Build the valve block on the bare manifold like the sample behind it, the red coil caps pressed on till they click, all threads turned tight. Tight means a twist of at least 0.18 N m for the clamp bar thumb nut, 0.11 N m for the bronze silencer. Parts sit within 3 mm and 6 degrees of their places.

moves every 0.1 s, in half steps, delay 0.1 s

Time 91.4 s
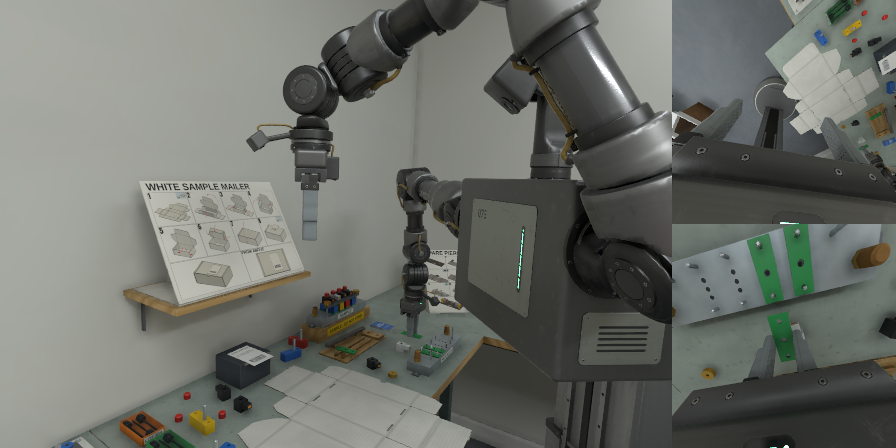C507 R573636579500600500442500418025e562504575 L487524407500600500492500600110e542439365

R589498491
R561510494
R535520495
hold
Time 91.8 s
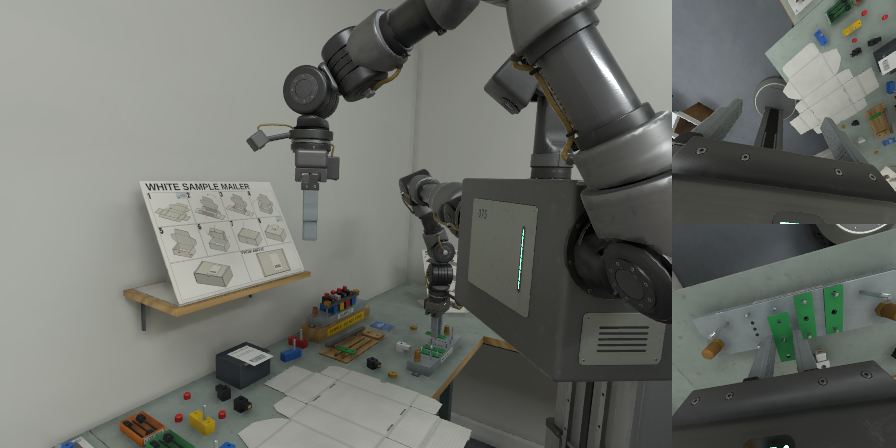C507 R589636577500600500443500418025e565510576 L487524407500600500492500600110e542439365

R503504499
hold
hold
hold
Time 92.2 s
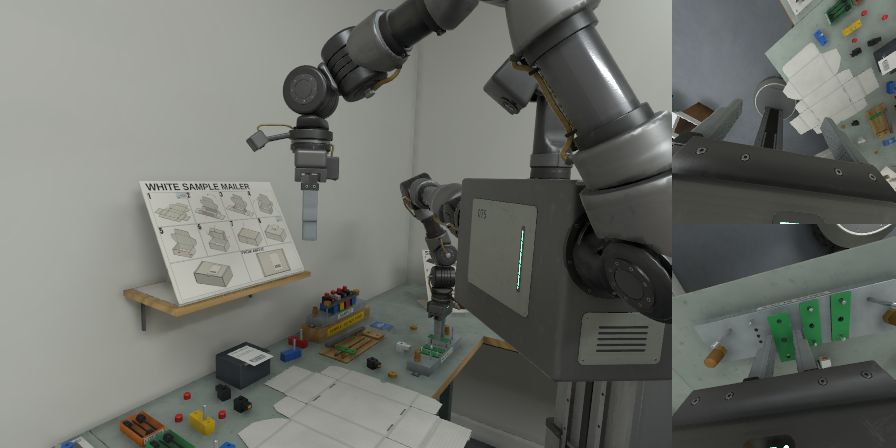C507 R590638577500600500442500418025e565510576 L487524407500600500492500600110e542439365

R500502500
R501502498
R501504498
R501508498
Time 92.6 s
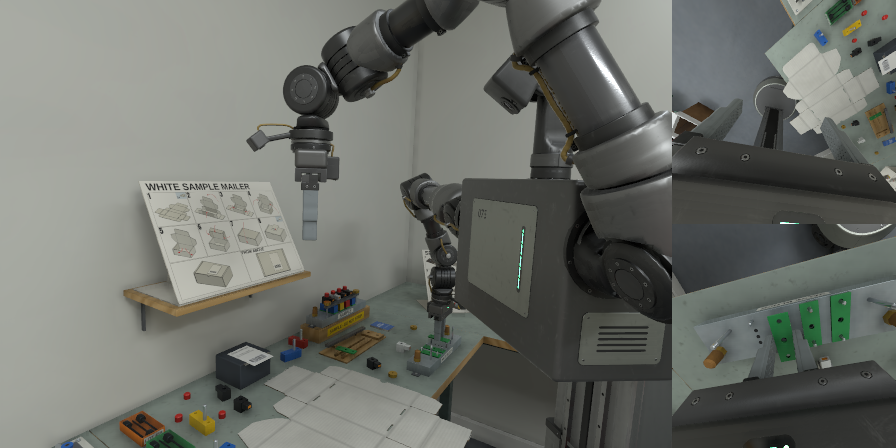C507 R590638577500600500442500418025e565511576 L487524407500600500492500600110e542439365

R500510500
R500512500
R500512500
R500512500
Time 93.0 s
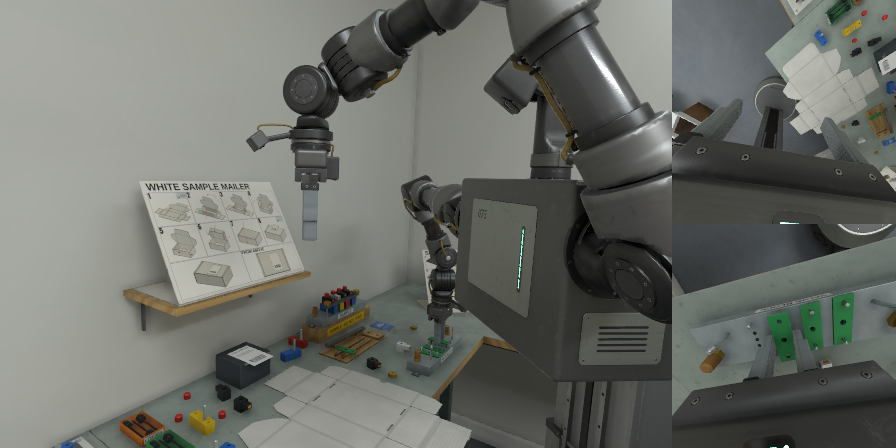C507 R590641577500600500442500418025e566513576 L487524407500600500492500600110e542439365

R500510500
R501510498
R501510498
R500510500
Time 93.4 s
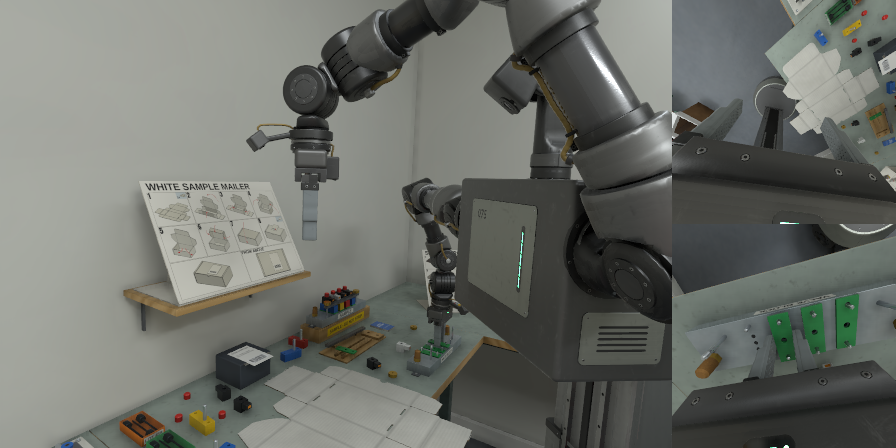C507 R590643577500600500442500418025e567515577 L487524407500600500492500600110e542439365

R500508500
hold
hold
R500500500
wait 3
R500500500500500500510
R500500500500500500506
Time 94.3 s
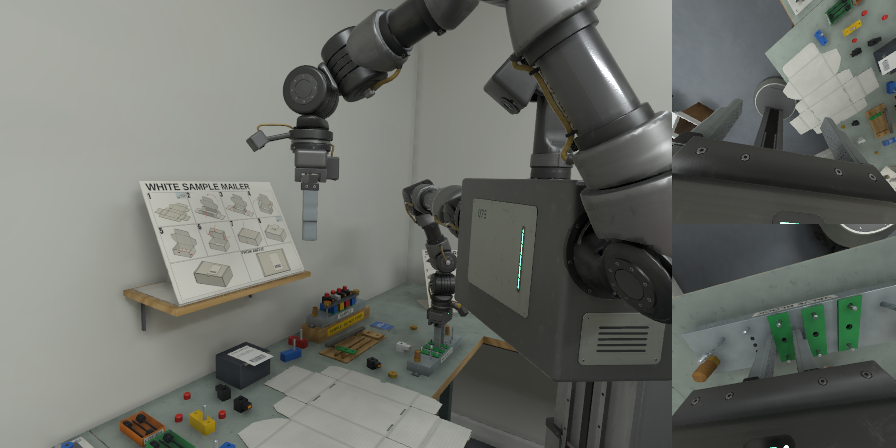C507 R590644577500600500442500418025e567516577 L487524407500600500492500600110e542439365

hold
hold
R498492499
R496474498
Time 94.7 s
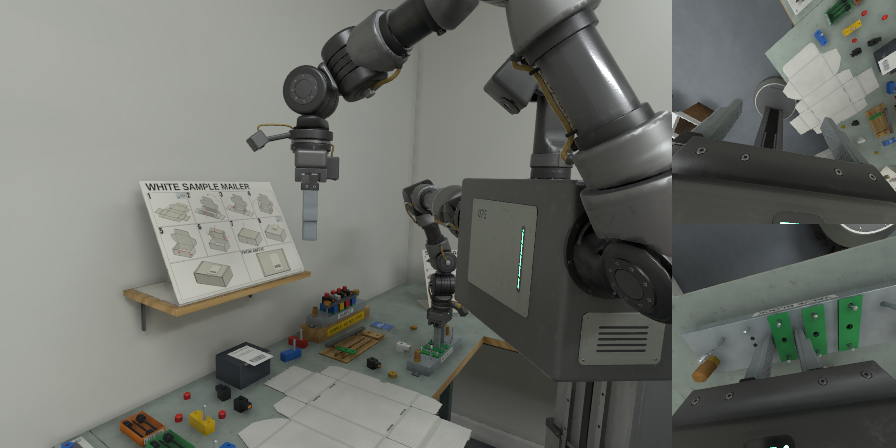C507 R590643577500600500442500418031e567515577 L487524407500600500492500600110e542439365

R482458497500500500511
R452456495500498500500
R421466492
R396480490500498500500
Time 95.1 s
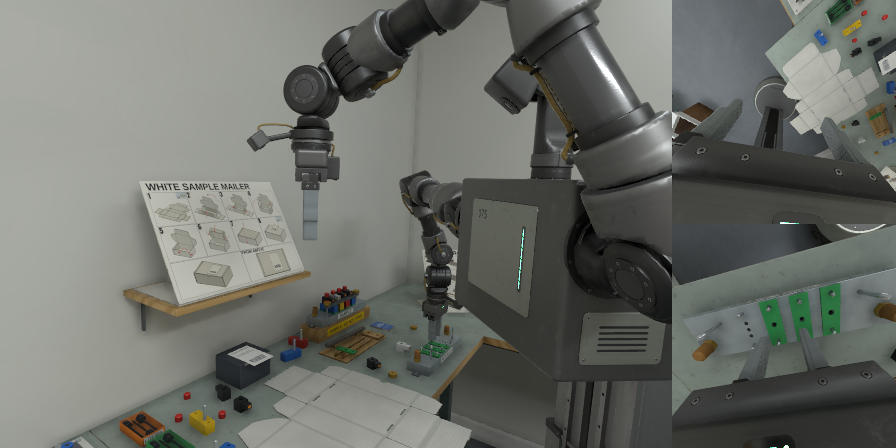C507 R581635576500600500443500418042e563506575 L487524407500600500492500600110e542439365

R381492488
R377498488498496499500
R378500489
R380498490500496500500
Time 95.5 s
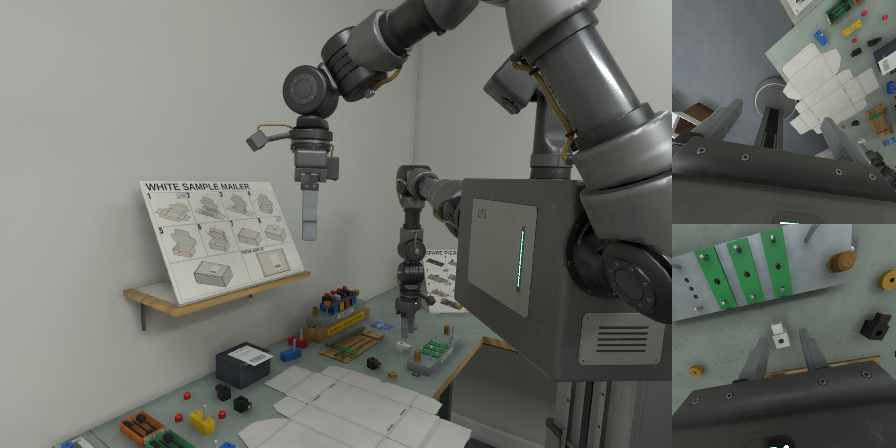C507 R556634574500600499445500417042e560502574 L487524407500600500492500600110e542439365

R379500487e490522502
R379500487500498500500
R381504488500498500500
R387508488502496501500
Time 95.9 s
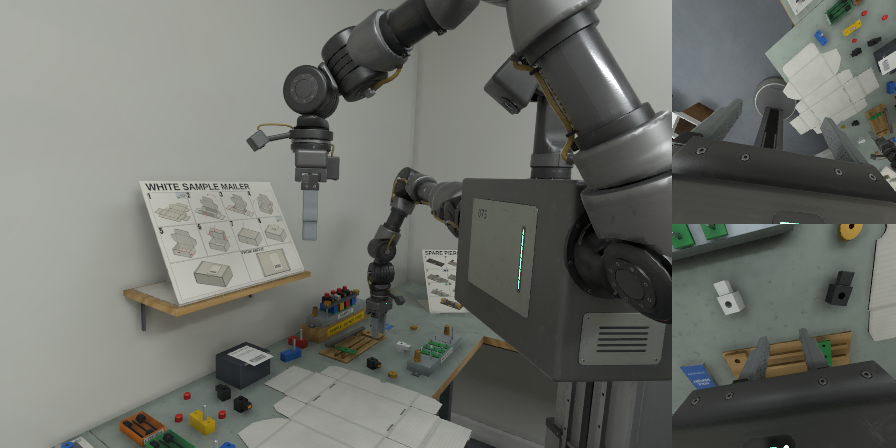C507 R530635571500600500446500416042e560510575 L487524407500600500492500600110e542439365

R399514491
R415524496
R433536493
R458536491500498500500
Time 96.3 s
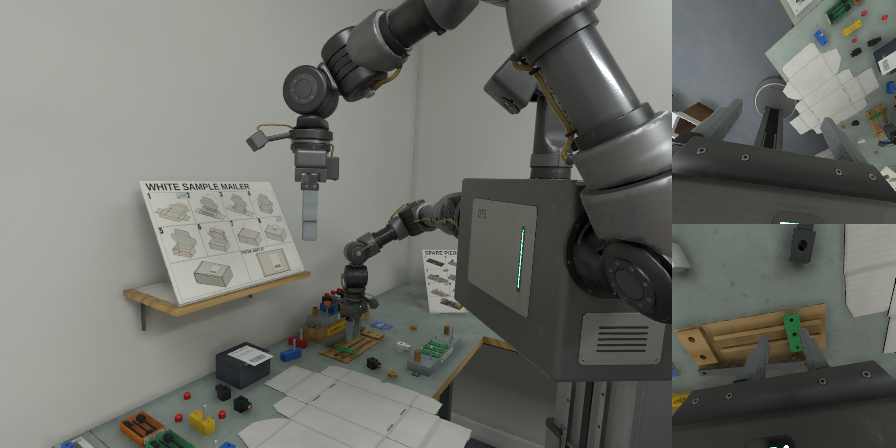C507 R512640570500600500447500415042e565541574 L487524407500600500492500600110e542439365

R479528493
R494516498
hold
hold
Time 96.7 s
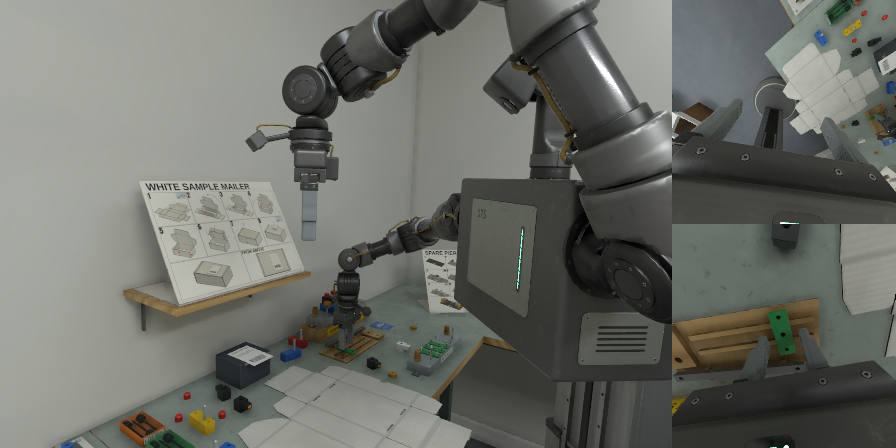C507 R509644569500600500448500415042e564548572 L487524407500600500492500600110e542439365

hold
hold
R499508502
R501516503
